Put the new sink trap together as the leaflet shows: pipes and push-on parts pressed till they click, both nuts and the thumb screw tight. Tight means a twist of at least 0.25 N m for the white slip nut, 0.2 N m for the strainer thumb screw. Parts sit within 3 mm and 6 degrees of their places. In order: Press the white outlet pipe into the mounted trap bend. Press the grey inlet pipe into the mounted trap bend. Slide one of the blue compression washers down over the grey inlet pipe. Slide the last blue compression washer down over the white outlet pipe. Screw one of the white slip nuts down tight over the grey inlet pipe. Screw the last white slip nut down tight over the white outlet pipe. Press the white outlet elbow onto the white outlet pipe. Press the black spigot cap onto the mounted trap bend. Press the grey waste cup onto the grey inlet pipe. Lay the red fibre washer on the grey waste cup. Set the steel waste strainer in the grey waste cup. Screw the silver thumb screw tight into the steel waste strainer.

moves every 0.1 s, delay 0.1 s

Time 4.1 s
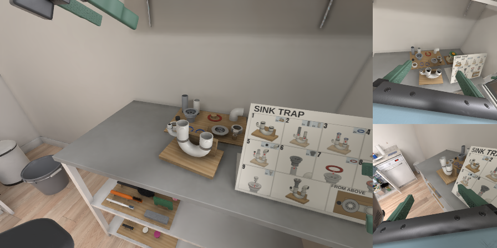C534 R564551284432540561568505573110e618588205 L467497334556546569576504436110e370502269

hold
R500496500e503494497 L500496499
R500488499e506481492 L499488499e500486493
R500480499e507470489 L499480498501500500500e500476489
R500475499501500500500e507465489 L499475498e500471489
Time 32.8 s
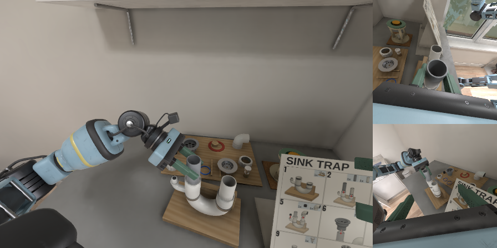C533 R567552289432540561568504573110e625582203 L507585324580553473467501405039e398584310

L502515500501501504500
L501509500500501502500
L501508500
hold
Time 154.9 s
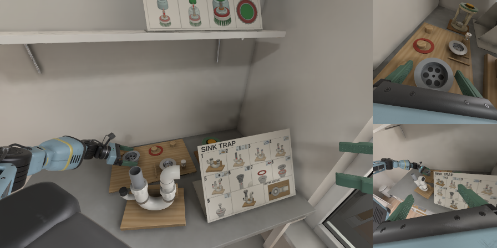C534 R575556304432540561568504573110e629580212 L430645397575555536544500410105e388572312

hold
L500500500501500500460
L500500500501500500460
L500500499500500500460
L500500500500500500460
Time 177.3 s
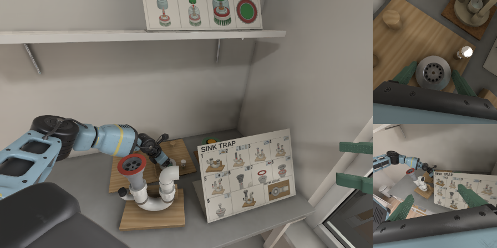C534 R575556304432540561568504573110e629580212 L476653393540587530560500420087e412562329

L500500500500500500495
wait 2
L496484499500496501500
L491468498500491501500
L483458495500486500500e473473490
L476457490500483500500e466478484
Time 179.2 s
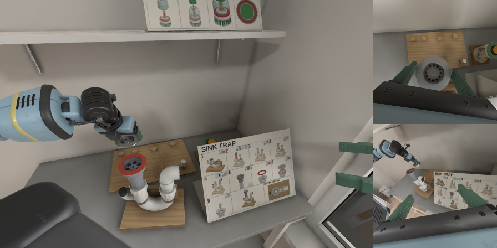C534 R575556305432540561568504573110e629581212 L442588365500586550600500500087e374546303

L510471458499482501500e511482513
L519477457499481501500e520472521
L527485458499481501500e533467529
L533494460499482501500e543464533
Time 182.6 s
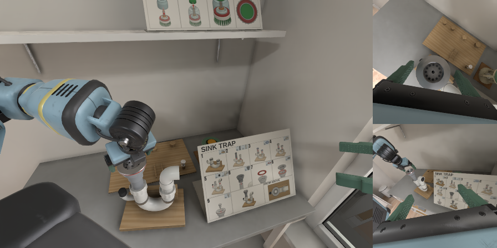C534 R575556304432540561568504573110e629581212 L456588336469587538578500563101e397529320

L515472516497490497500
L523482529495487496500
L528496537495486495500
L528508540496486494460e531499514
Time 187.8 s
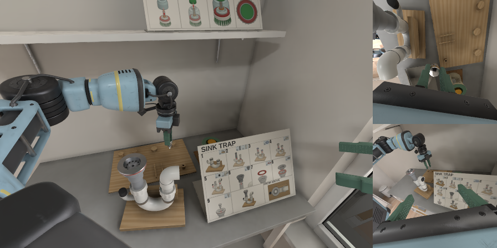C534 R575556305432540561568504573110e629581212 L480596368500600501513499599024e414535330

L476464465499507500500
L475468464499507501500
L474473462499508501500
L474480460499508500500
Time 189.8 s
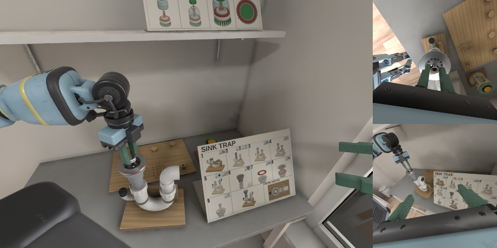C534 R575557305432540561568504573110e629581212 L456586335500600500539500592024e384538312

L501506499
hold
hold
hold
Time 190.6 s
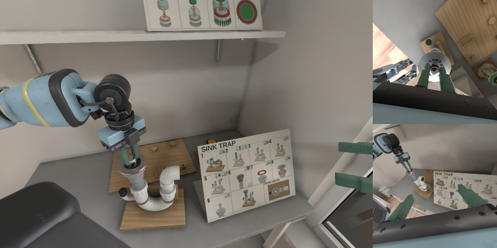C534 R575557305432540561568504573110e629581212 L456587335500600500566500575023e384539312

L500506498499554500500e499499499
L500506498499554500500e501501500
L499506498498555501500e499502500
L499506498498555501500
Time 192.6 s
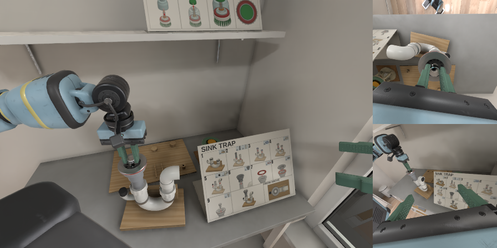C534 R575556305432540561568504573110e629581212 L457587334501600500400501505024e383540312

L500505502500555501500
L500504502500551501500
L501501502500532501500
L501497502
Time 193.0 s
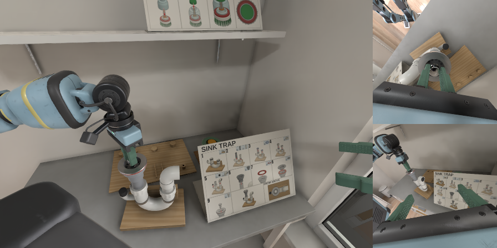C534 R575556305432540561568504573110e629581212 L456587334500600500433501574023e383541312

L501496501
hold
hold
hold
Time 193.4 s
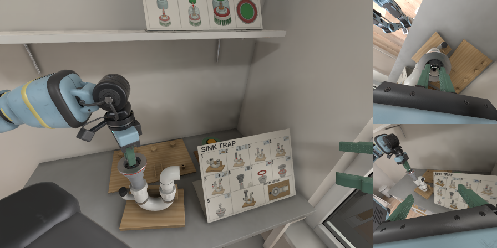C534 R575556304432540561568504573110e629580211 L456587334500600499441500581024e384541312

hold
L500497501500501500513
hold
L500499499500500500500
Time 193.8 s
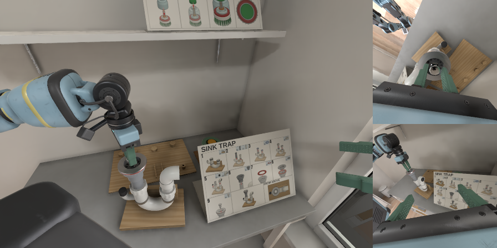C534 R575556305432540561568504573110e629580212 L456586335500600500441500581037e384541313

hold
L500501500500489500500e499497499
L500501500500468500500
L500501500501451500500
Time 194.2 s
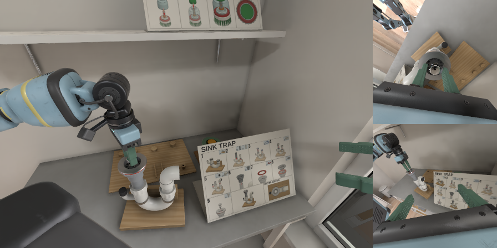C534 R575556305432540561568504573110e629581212 L456586335500600500431500573037e384540312

L500501500501445500500
L500501500500444500500e499498499
L500501500500445500500
L500500500501444500500
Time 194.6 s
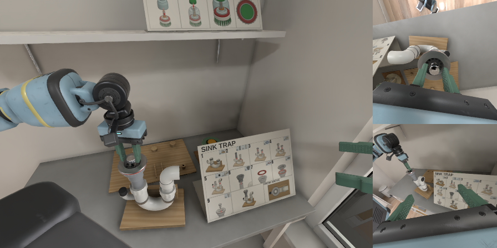C534 R575556305432540561568504573110e629581212 L457586335500600500400500500037e384540312

L500501500501444500500
L500501500500444500500e498498499
L500501500500445500500
L500500500501445500500
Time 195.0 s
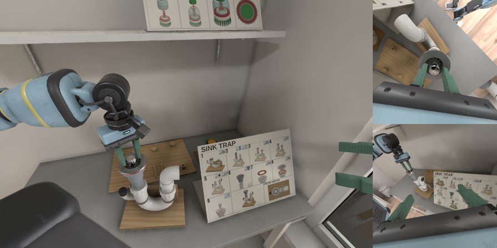C534 R575556305432540561568504573110e629580212 L456586334500600500433500426037e383540312

L500500500501445500500
L500500500500444500500
L500500500500444500500e499496499
L500501500501445500500
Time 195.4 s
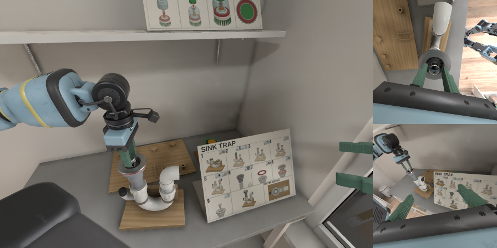C534 R575556304432540561568504573110e629581212 L456586334500600500510500400037e383540312

L500500500501444500500
L500501500500445500500
L500501500500444500500
L500501500501445500500e499497499
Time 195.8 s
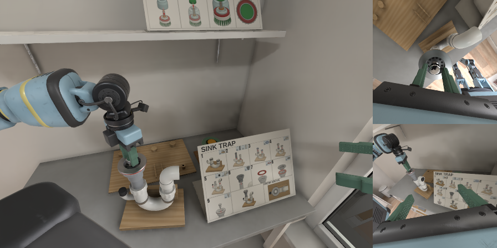C534 R575556304432540561568504573110e629581212 L456587334500600500580500441037e383539312

L500500500501445500500
L500500500500445500500
L500501500500444500500
L500500500500445500500
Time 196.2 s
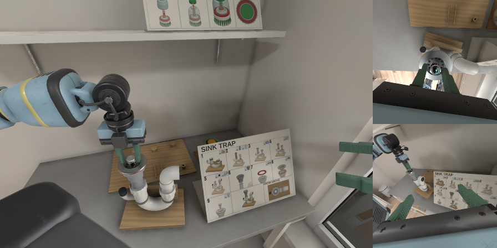C534 R575556304432540561568504573110e629581212 L456587334500600500598500520037e383539312

L500500500500445500500e499497499
L500500500501444500500
L500500500501445501500
L500501500500455501500
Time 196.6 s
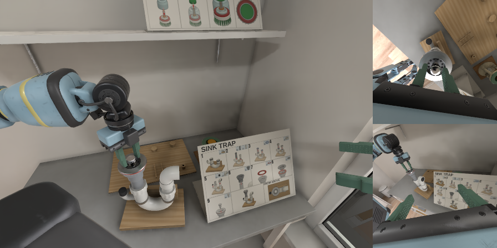C534 R575556305432540561568504573110e629581212 L456587334500600500551500586037e383538312

L500501500500476500500
L500500500
hold
L500500500500501500464
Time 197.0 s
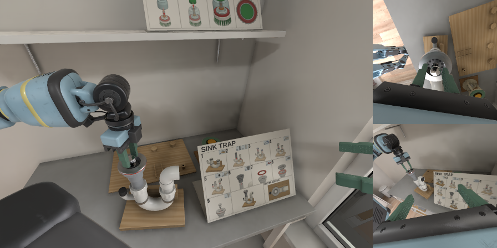C534 R575556305432540561568504573110e629581212 L456587334500600500522500598037e383538312

hold
hold
hold
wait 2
L500500499499523500500
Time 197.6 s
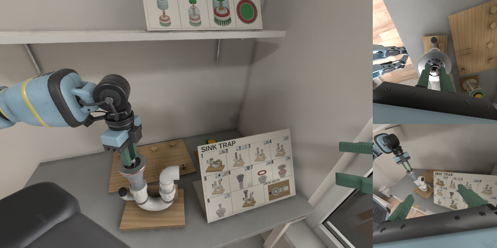C534 R575556305432540561568504573110e629581212 L456587335500600500523500597023e383538312

L500500499499546500500e500499500
L500500499499555500500
L500500499499556500500
L500500499499556500500e500500500
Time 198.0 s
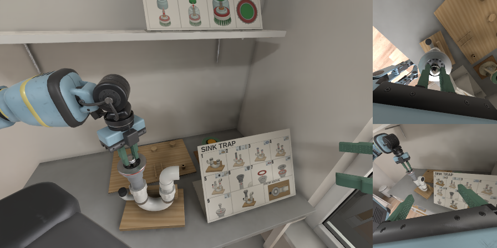C534 R575556304432540561568504573110e629581212 L456587334500600500569500572023e383538312

L500500499499556500500
L500500499499556500500
L499500499499556500500
L499500499499556501500e500499500
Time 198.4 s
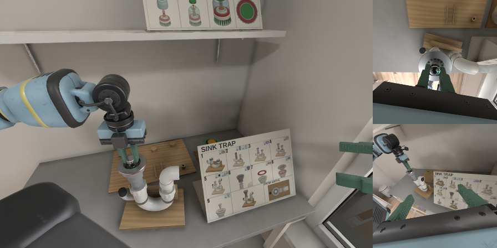C534 R575556304432540561568504573110e629581211 L456587334500600501600500496023e383539312

L499500499499556501500
L499500499499556501500
L499500499499556500500
L499500499499556500500e499499499
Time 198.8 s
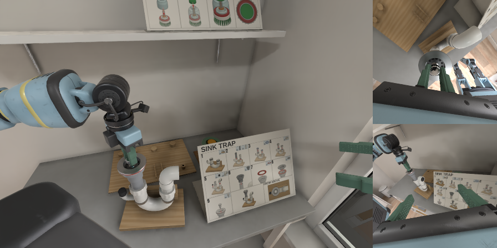C534 R575556304432540561568504573110e629581212 L456587334500600501564500423023e383539312

L499500499499555500500
L500500499499556501500
L500500500499556501500
L499500500499556500500
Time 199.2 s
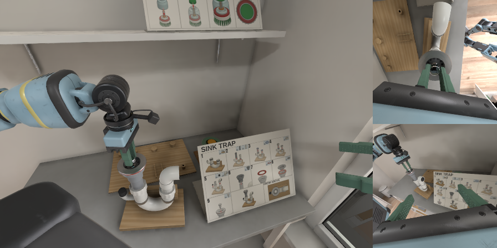C534 R575556305432540561568504573110e629581212 L457587334500600501486501401023e383540312

L499500500499556500500e499499499
L500500500499555501500
L500500500499555501500
L499500500499556501500
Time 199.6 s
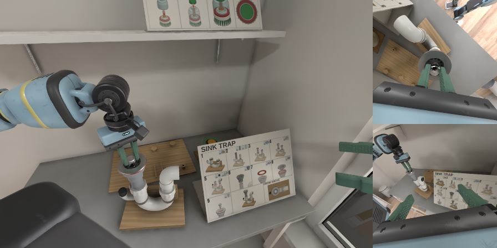C534 R575556305432540561568504573110e629581212 L457587335501600501418501443023e383540312

L499500500499556501500
L500500500499556501500e501498501
L500500500499556501500
L500500500500556501500
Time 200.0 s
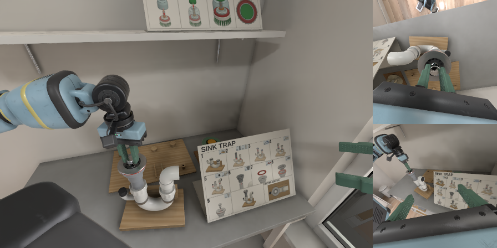C534 R575556305432540561568504573110e629581212 L456587335501600500403501523023e383541312

L500500500500552500500
L500500500500532500500
L500500500500511501500
hold
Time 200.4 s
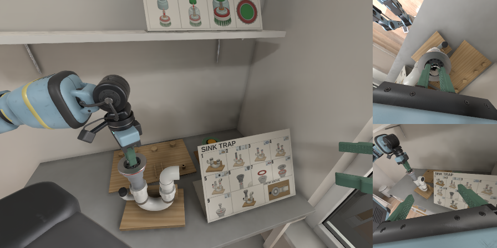C534 R575557305432540561568504573110e629581212 L456587335500600500440501580023e383541312

L500500500500500500500
hold
L500500500500500500513
hold
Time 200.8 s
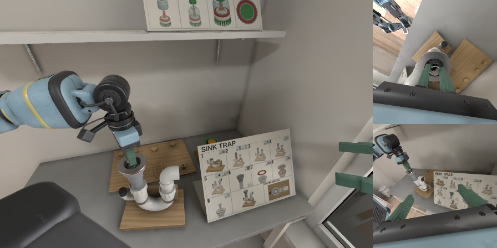C534 R575557305432540561568504573110e629581212 L456587335500600500441500581024e383541312

hold
hold
L500500500500496500500
L500500500500477500500e501497500
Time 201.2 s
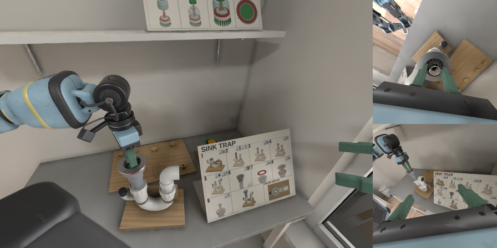C534 R575557305432540561568504573110e629581212 L456587335500600500441500581036e383541312

L500500500501456500500
L500500500501447500500
L500500500500445500500
L500500500500444500500e501497500
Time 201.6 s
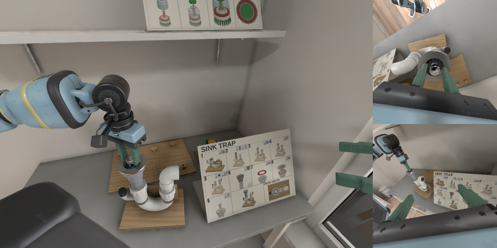C534 R575556304432540561568504573110e629581212 L456587334500600500404500529036e383541312

L500500500500444500500
L500500500501444500500
L500500500500444500500
L500500500500445500500e501497500
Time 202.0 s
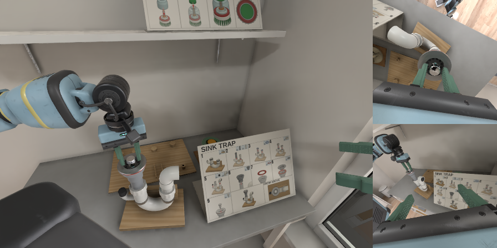C534 R575556304432540561568504573110e629581212 L456587334500600500414500448036e383540312

L500500500501445500500
L500500500501445500500
L500500500500444500500
L500500500500444500500e501497500
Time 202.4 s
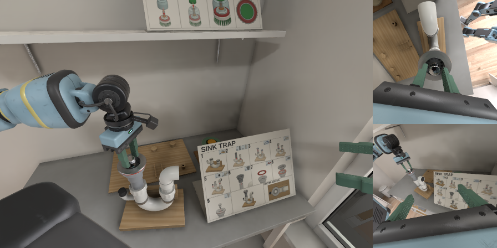C534 R575556304432540561568504573110e629581212 L456587334500600500481500402036e383540312

L500500500501444500500
L500500500501444500500
L500501500500445500500
L500500500500445500500
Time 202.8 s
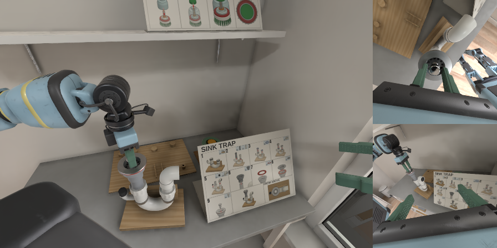C534 R575557305432540561568504573110e629581212 L456587335500600500560500420036e383540312

L500500500501445500500e499496499
L500500500501444500500
L500500500500445500500
L500500500500445500500
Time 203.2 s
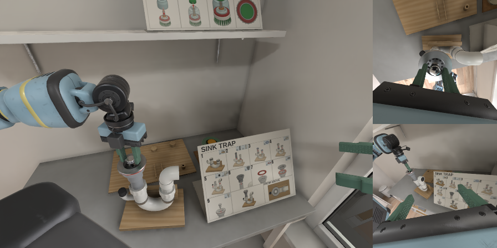C534 R575556304432540561568504573110e629581212 L456587334500600500600500491036e383539312

L500500500500444500500
L500500500500444500500e499497499
L500500500500444500500
L500500500501445501500
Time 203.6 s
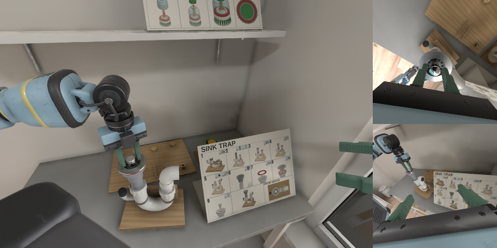C534 R575556304432540561568504573110e629581212 L456587334500600500573500568036e383539312

L500500500500449501500
L500500500500468500500
L500500500500488500500
hold
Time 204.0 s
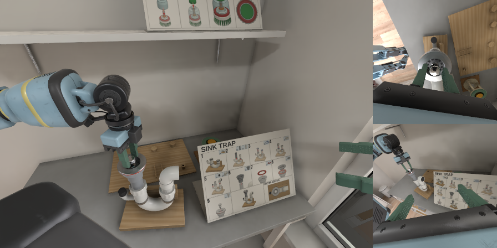C534 R575556304432540561568504573110e629581212 L456587334500600500522500597036e383539312

L500500500500500500464
hold
hold
hold
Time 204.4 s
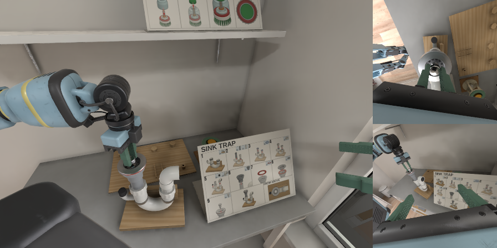C534 R575556304432540561568504573110e629581212 L456587334500600500522500598024e383539312

hold
hold
L500500500500524500500e499497499
L500500500500547500500
L500500499500555500500
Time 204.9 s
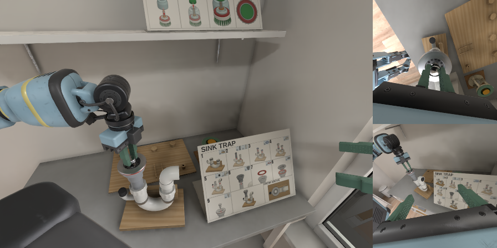C534 R575556305432540561568504573110e629581212 L456587335500600500545500589022e384538312

L500500500499555500500
L500500500499556500500
L500500499499555500500e498499499
L500500499499555500500
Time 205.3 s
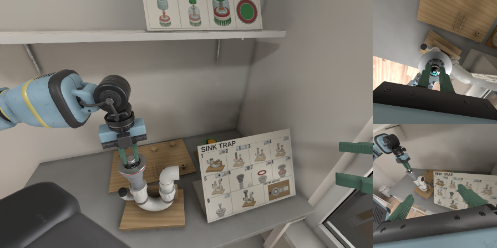C534 R575556305432540561568504573110e629581212 L456587335500600500596500527022e384539312

L500500500499556500500
L500500500499556500500
L500500499499555500500
L500500500500556500500e499499499
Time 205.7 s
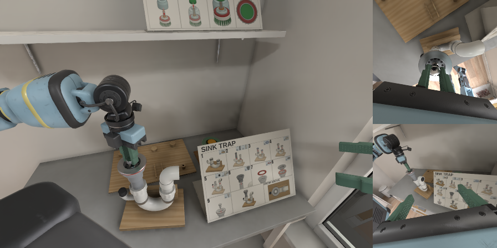C534 R575556305432540561568504573110e629581212 L456587335500600500585500447022e384539312

L500500500499555500500
L500500500499555500500
L500500499499556500500
L500500499499556500500e498499499
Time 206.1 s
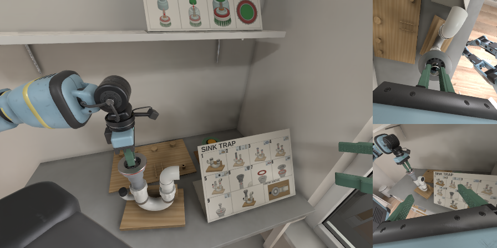C534 R575557305432540561568504573110e629581212 L457588335500600501518501402022e384540312

L500500500499556500500
L500500500499555500500
L500500499498556500500
L500500499498556501500
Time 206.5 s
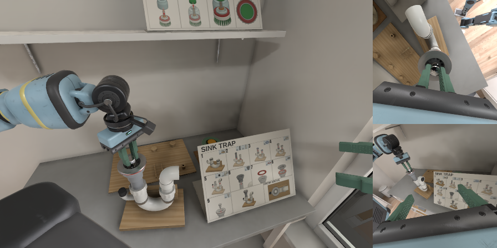C534 R575556304432540561568504573110e629581212 L456587335501600501439501421022e383540312

L500500500499556501500e501499501
L500500500499556501500
L500500500499555501500
L500500500499556501500
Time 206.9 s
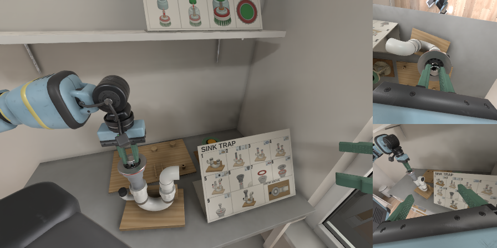C534 R575556305432540561568504573110e629581212 L457587335501600500400501492022e383541312

L500500500499556501500e501497501
L500500500500555500500
L500500500500552500500
L500500500500533500500
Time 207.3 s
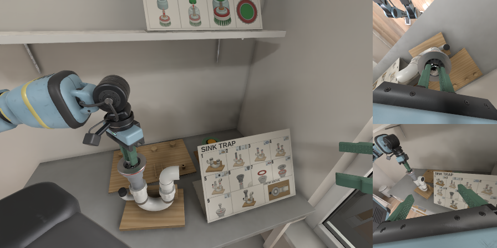C534 R575556304432540561568504573110e629581212 L456587334500600500427501568022e383540312

hold
hold
hold
L500500500500500500514
hold
